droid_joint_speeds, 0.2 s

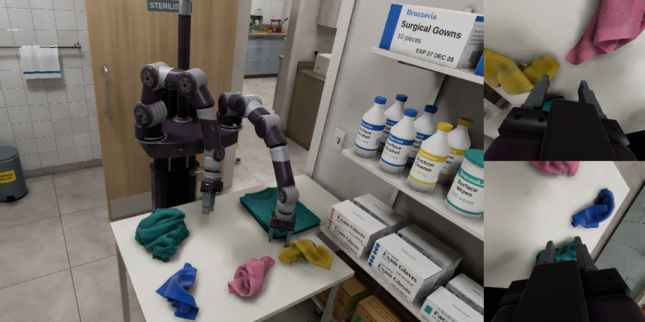R joints -31 12 61 89 -71 22 56, 396 -80 1011, 31 -23 -92, 61 -69 38, 40. L joints -3 73 13 57 0 38 -36, 566 162 904, 0 0 -100, -63 -77 0, 60. Torso joints 876. Base. Camera 1309 -578 1815, -72 50 -48, 52 85 10

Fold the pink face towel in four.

[-0.15, 0.12, 0.33, -0.46, -0.60, 0.18, 0.11, 0.58, -0.03, 0.06, -0.02, -0.05, 0.00, 0.02, -0.46, 0.36, 0.000, 0.000, 0.000, 0.00]
